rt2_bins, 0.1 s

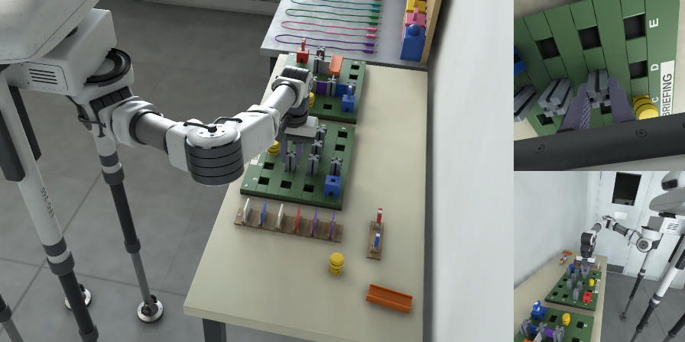R 619 155 880, 0 0 -100, -100 1 0, 23. Base. Camera 760 -872 1807, -16 71 -69, 98 22 0

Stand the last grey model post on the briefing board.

0 128 128 128 128 128 128 173 128 128 128
